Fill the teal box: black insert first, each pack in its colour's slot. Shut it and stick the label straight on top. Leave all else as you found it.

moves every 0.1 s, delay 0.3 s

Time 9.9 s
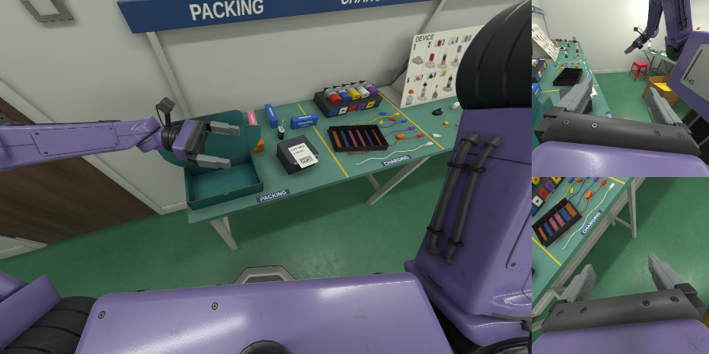C557 R635596291525575561589507455094e554513286 L481580326599507486486506401094e385537272

hold
R500498500 L500498500
R500494500e500494500 L500494500e500494500
R500487500e500487500 L500487500e500487500
R500479500e500479500 L500479500e500479500
R500471500e498474499 L500471499e500473499
R500466500e496471498 L500466499e500470498
R500466500e497470499 L500466499e500469498
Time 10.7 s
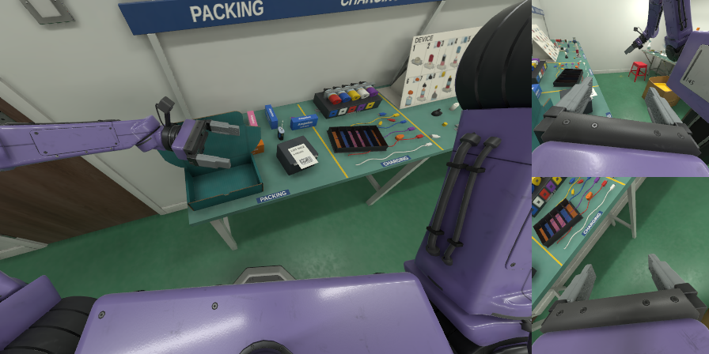C557 R635596291525575561589507455094e554514286 L481580326599507486486506401094e385538272

R500468499e499470500 L500468500e500470499
R500470499e500470500 L500470500e500471500
R500471500e500470500 L500471500e500471500
R500471500e500470500 L500470500e500471500
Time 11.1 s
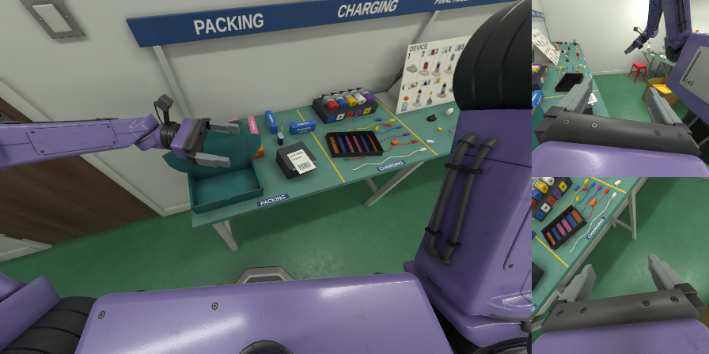C557 R635595291525575561589507455094e553513286 L481579326599507486486506401094e384537272

R500470500e500470500 L500470500e500470500
R500470500e500470500 L500470500e500470500
R500470500e500470500 L500471500e500470500
R500472500e501470500 L500472500e500471501
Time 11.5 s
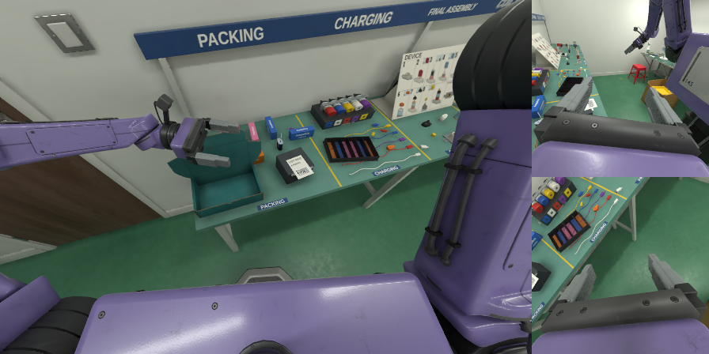C557 R635595291525575561589507455094e553513286 L481579326599507486486506401094e384537271

R500470500e500470500 L500470500e500470500
R500471500e501470500 L500471500e500470500
R500470500e500470500 L500470500e500470500
R500472500e501471501 L500472500e500471501
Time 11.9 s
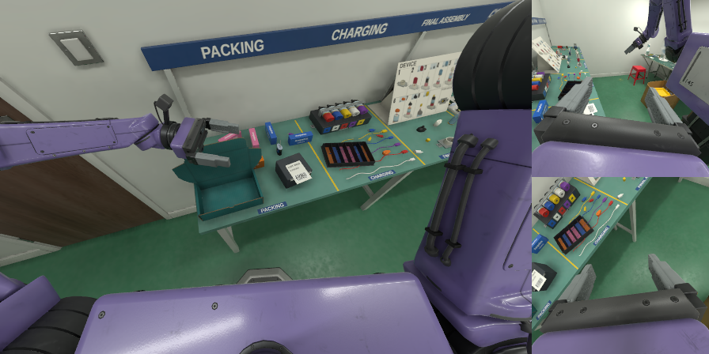C557 R635595291525575561589507455094e553514286 L481579326599507486486506401094e384538272

R500476500e504471502 L500476500e500472502
R500483500e505478502 L500483500e500479502
hold
hold
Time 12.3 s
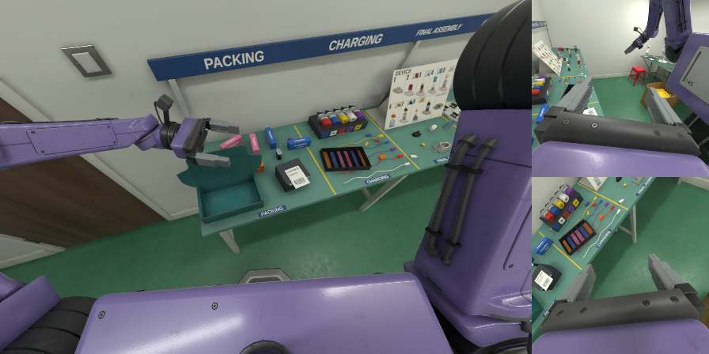C557 R635595291525575561589507455094e553514286 L481579326599507486486506401094e384538272

hold
hold
hold
hold
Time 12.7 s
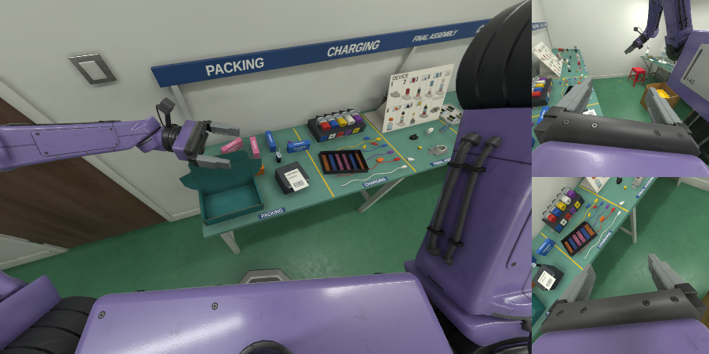C557 R635597291525575561589507455094e554513286 L481581326599507486486506401094e385538272

R501501504501501501500
R503503510502501502500
R504506517503503503500
R506509525505504505500
R507513533507505507500
R506517542509506509500e515508511
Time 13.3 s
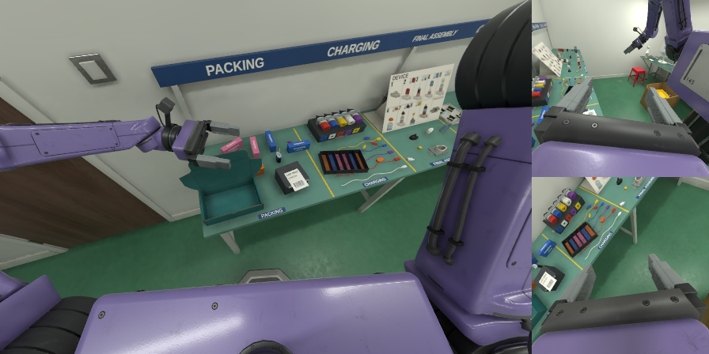C557 R635597293525575562589508454094e554513287 L481580326599507486486506401094e385537272

R505522551511507512500e517510512
R502526558514509515500e519513514
R498531566516511519500e521516516
R493535572519514523500e522519518
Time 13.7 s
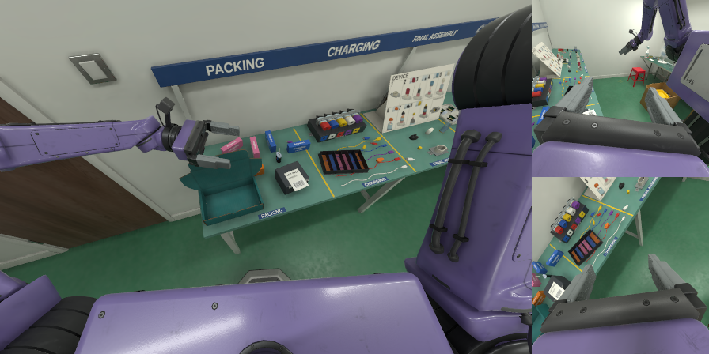C557 R637602305522571566584520450094e559516291 L481580326599507486486506401094e385537272

R488539577521516527500e524521518
R482542580523519532500e525524518
R475543582526522537500e527527518
R470543582528525542500
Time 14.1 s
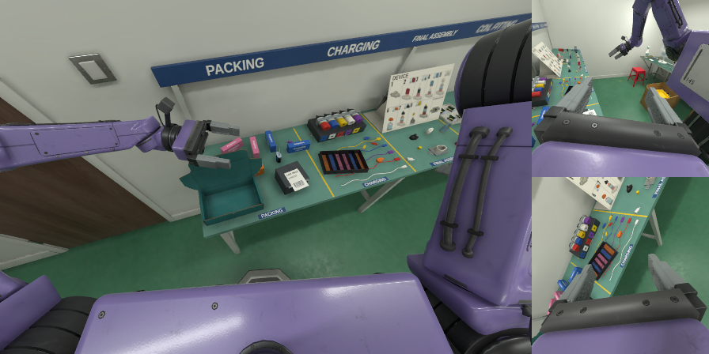C557 R637610322517564574573542447094e563520294 L481580326599507486486506401094e384537272

R465542580529529547500
R464540576530533553500
R463536571531536558500
R465533564533540563500e529535510
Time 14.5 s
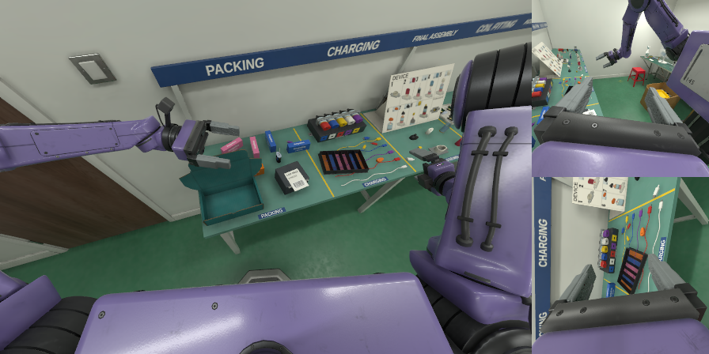C557 R630624347514549586538578450094e571528300 L480580326599507486486506401094e384537272

R469530556533544567500e528536508
R474528547533548571500e527536506
R479526538533552574500e527534503
R484525529533555576500e528533500
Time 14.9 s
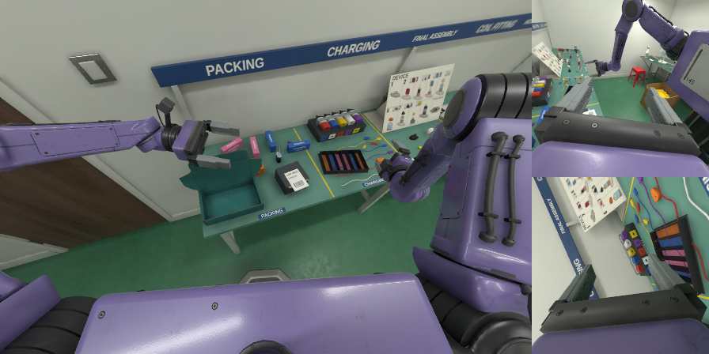C557 R618636371528528592461591484094e582541305 L480580326599507486486506401094e384537272

R487524521533559576500
R489524513532561576500
R489523508531563575500
R488520504529564574500
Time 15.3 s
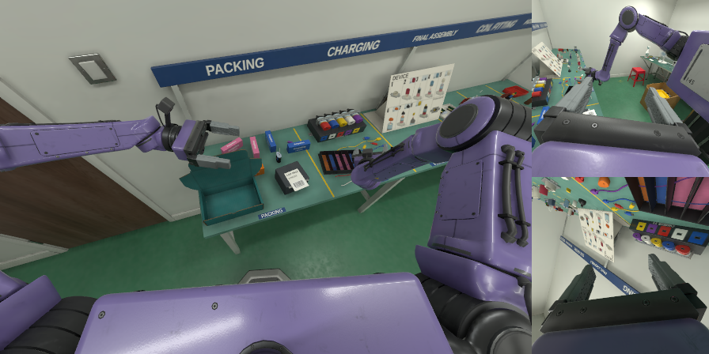C557 R613644382555530578418533546094e591551305 L481580326599507486486506401094e385537272

R485517503527564572500
R480513503524561569500
R474510505522556564500
R471506508519549558500e522523486
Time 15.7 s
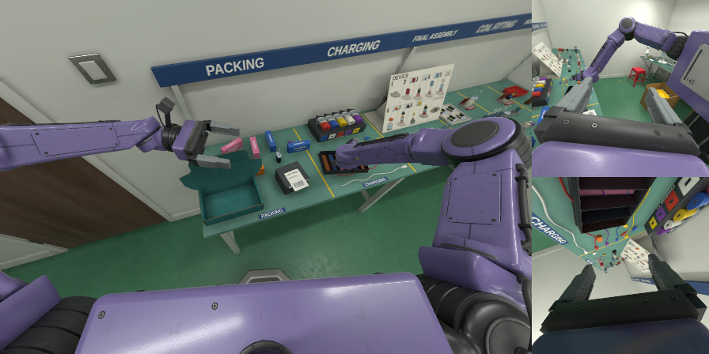C557 R609651384565558549470460587094e599560303 L481580326599507486486506401094e384537272

R472501511517542551500e521524486
R477495513516537546500e521522485
R483490514514534541500e519520484 Le500499500
R490486514513531538500e518517483
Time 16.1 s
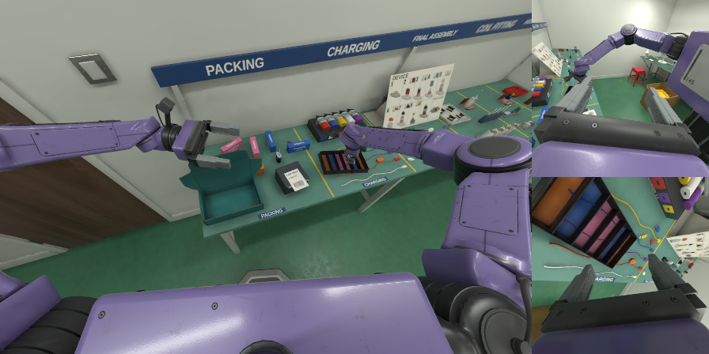C557 R602653386545582535542447573094e604565300 L481580326599507486486506401094e384537272

R496483514512529534500e516514484
R502481513511526530500e515513485
R506480512509524526500e512509487
R508481511508520522500e511509487
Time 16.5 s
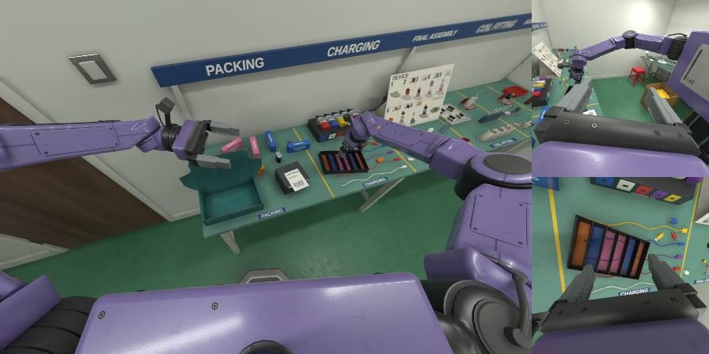C557 R597651390519591536584466543094e610571295 L480580326599507486486506401094e384537272

R508482509506517518500
R508485507505514515500
R507488505504510511500
R505492503503507507500
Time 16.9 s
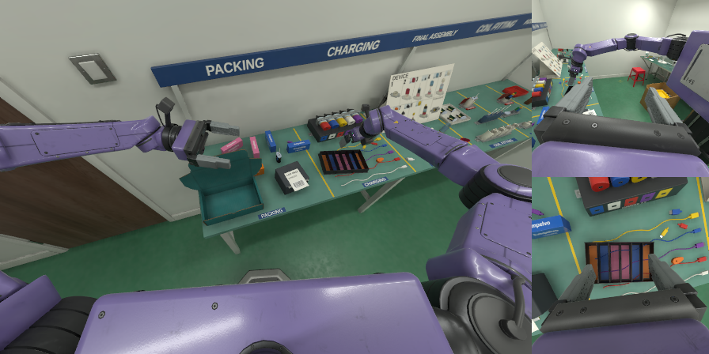C557 R598645394503590543598488517094e614575291 L480580326599507486486506401094e384537272

hold
R501498501
hold
hold
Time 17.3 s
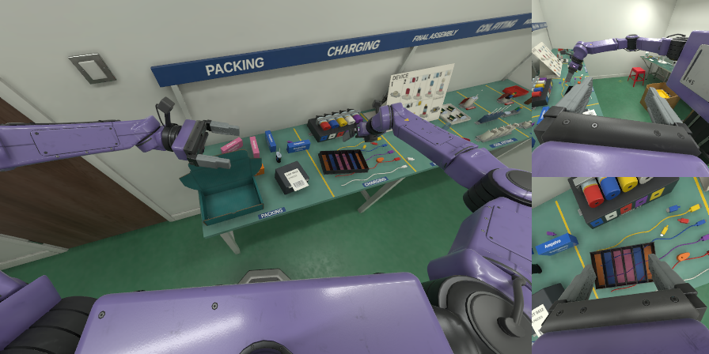C557 R601641395498589546600499506094e616575289 L481580326599507486486506401094e384537272

R499510500 L498497511502494499500
R500522500 L495494522504487499500
R500539500 L492491533506481498500
R500550500500500500460 L488490539507478498460
R499557500500500500460 L485489542507476499460
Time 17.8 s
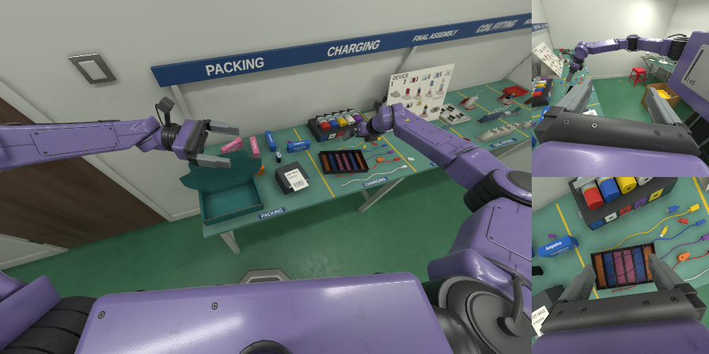C557 R601642395498588547600500505094e616576289 L480580327599507488488506401094e384537272

R499557500500500500460 L482489543507475499460
R500548499500500500470 L478490543506474500474
R500537499 L474491542505474501500
R500522499 L470492540505474502500
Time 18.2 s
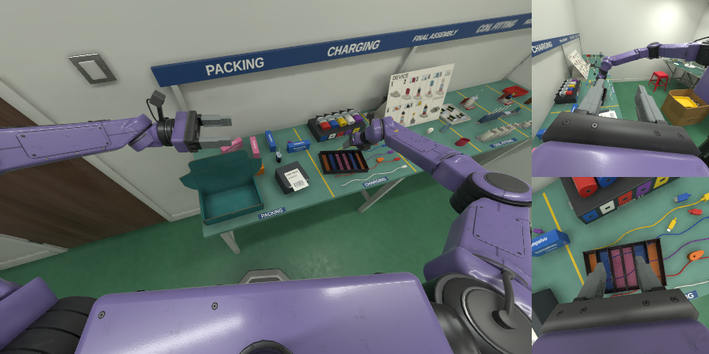C557 R600659395498588547600500505053e612582291 L476577341599505515514514402046e381539268

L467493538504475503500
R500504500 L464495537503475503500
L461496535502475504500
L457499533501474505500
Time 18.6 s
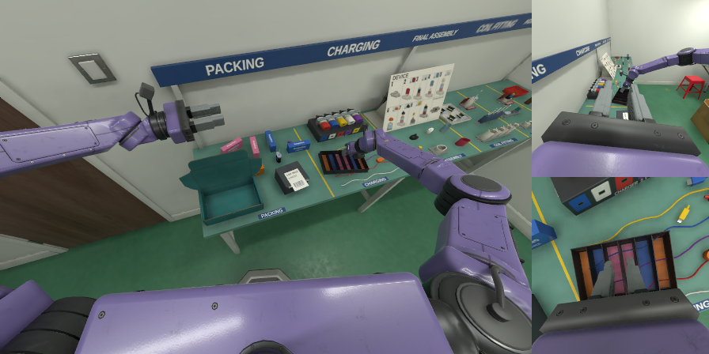C557 R601668395498588547600500505024e610586293 L469574352593505538536519409030e378540265

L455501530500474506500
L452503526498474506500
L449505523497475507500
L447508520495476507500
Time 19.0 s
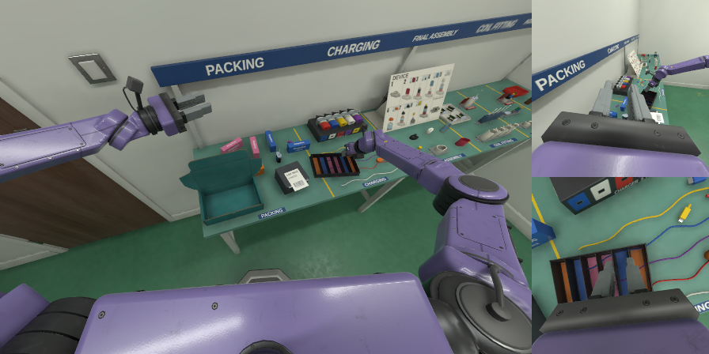C557 R601669395498588547600500505024e609587293 L456573364577508563560524424030e374544259

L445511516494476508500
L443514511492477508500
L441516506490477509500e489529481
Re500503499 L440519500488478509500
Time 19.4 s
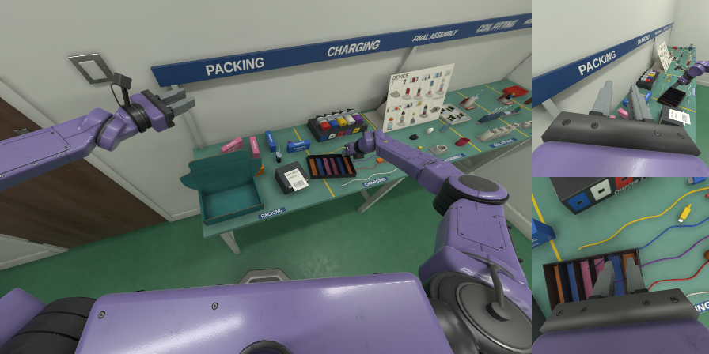C557 R601669395498588547600500505024e609587293 L441575371558515580576526440030e370551254

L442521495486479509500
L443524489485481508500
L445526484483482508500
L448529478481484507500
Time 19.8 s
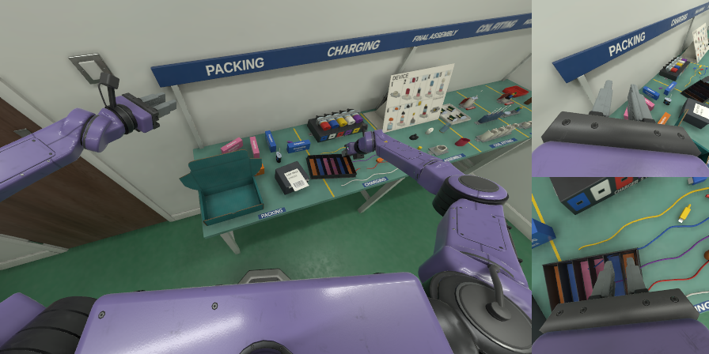C557 R601669395498588547600500505024e610587293 L425580372538527588585528454030e367558249

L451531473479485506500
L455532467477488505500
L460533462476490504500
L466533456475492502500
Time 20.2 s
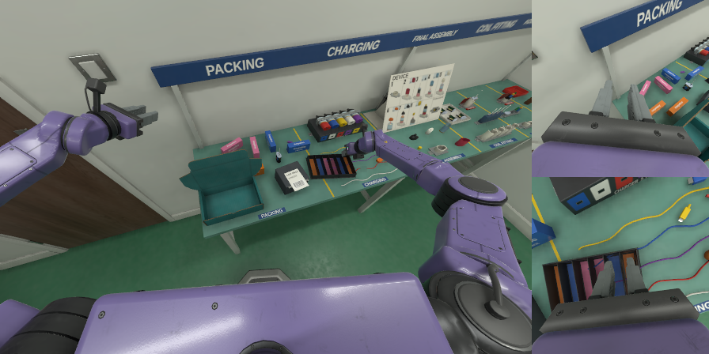C557 R601669395498588547600500505024e609588293 L407589367517547586590528467030e365565241

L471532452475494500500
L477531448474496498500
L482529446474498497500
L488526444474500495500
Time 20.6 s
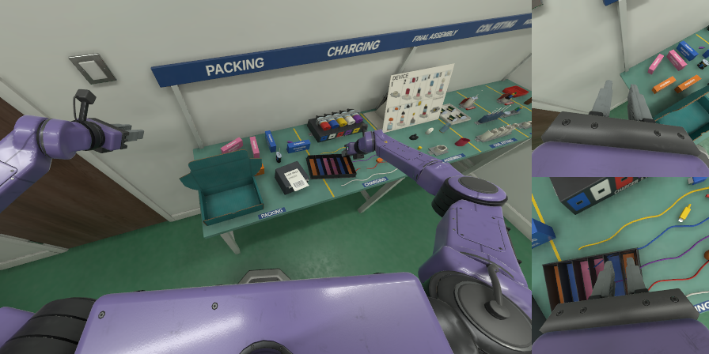C557 R601669395498588547600500505024e610588293 L396598356508565575592524469030e365571237

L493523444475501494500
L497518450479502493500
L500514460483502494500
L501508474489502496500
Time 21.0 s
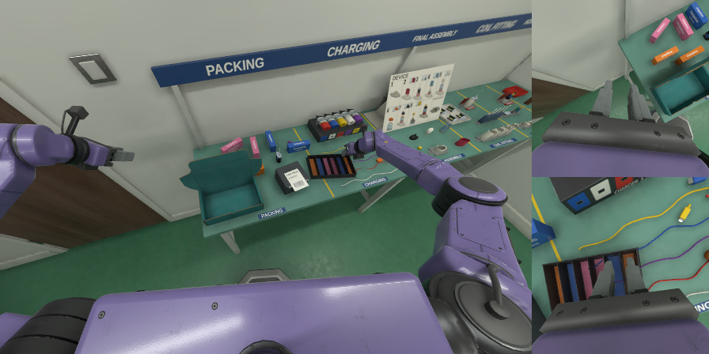C557 R601669395498588547600500505024e610588293 L390606340509582556593513467030e365579231

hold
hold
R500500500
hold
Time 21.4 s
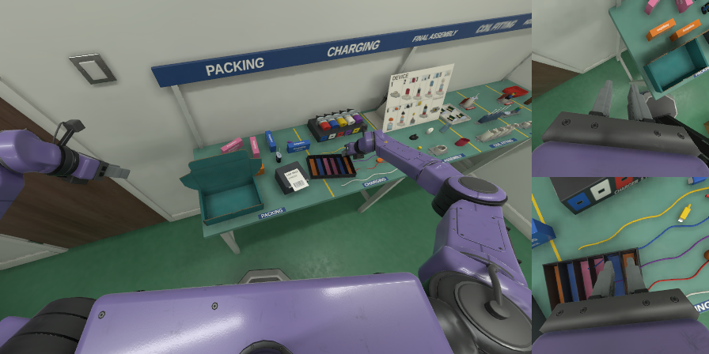C557 R601669395498588547600500505024e610588293 L390611328515590541593501463030e366584227

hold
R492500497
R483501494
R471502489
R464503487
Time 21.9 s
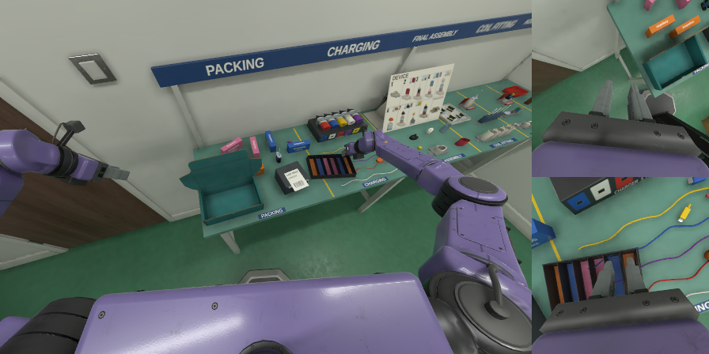C557 R600669395498588547600500505024e610587293 L390611327515591539593500463030e366584226

R464502485
R468501485500500501500
R474499487
R480498489
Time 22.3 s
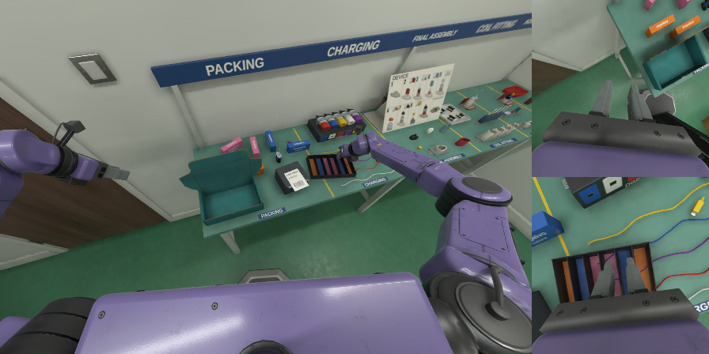C557 R592669392498588547600500505024e610587292 L390611327515591539593500463030e366584226

R486497493
hold
hold
hold
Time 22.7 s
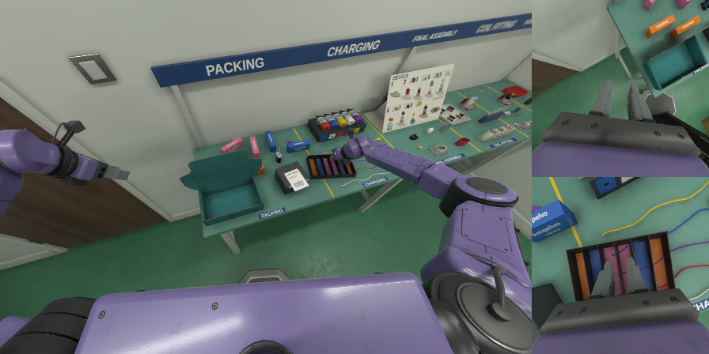C557 R585669389497588547600500505024e612586291 L390611327515591539593500463030e366584226

hold
R500509500
R499518500
R499527500
R499530500
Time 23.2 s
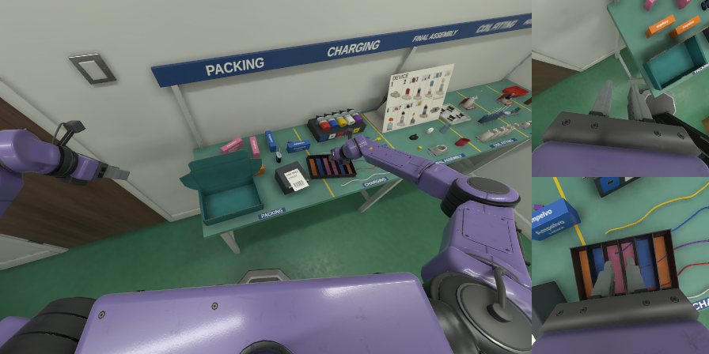C557 R583669388497588547600501505024e612585291 L390611327515591539593500463030e366584226

R500526499
R499520499
R500513499
R499509500
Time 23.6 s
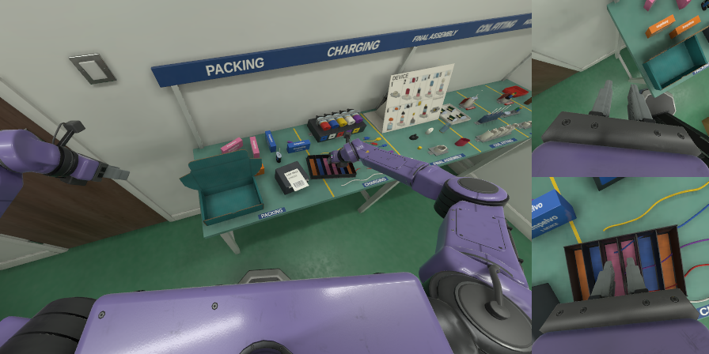C557 R583675388497588547600501505024e610588292 L390611327515591539593500463030e366584226

R500505500
R500503500500500499500
hold
R500500500500500499476
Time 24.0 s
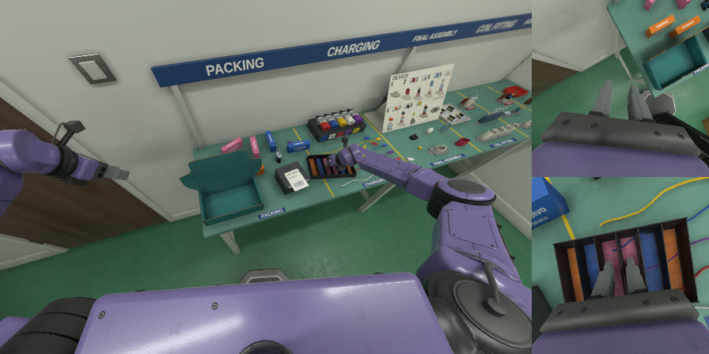C557 R583681388497588547600501505024e608591293 L390611327515591539593500463030e366584226

hold
hold
R500500500
hold
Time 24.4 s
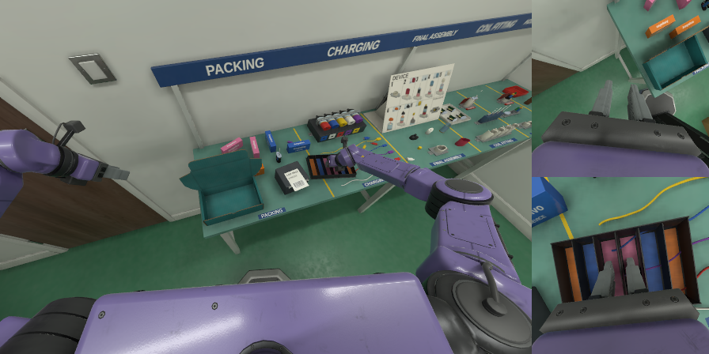C557 R583681388498588547600500505020e608591293 L390611327515591539593500463030e366584226

hold
R500489500
R498476501501499500500
R493459506502498501500
R487447509503496501500e510483497
R479439509503495501500
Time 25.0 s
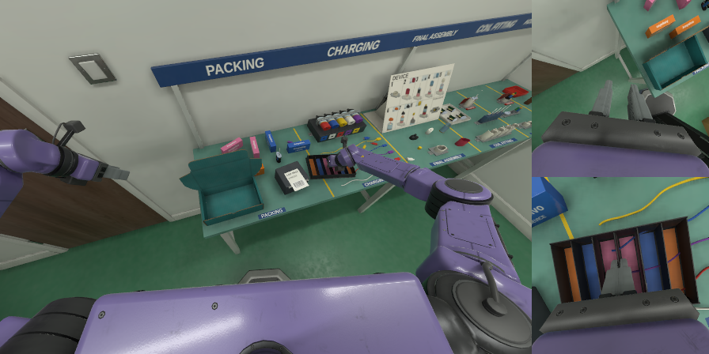C557 R583681388498588547600500505003e608591293 L390611327515591539593500463030e366584226

R473438503503495501500
R466445489503495501500
R461456472503496500500
R457468457502497500500
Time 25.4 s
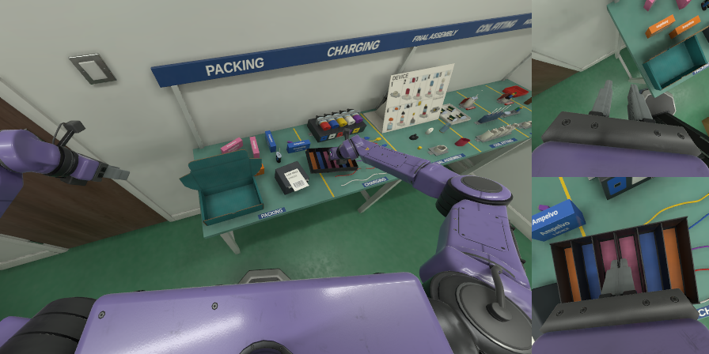C557 R579665390495587549600500509003e611584292 L390611327515591539593500463030e366584226

R456477448 L500500499
R457484443
R459489442500499501500
R463494445
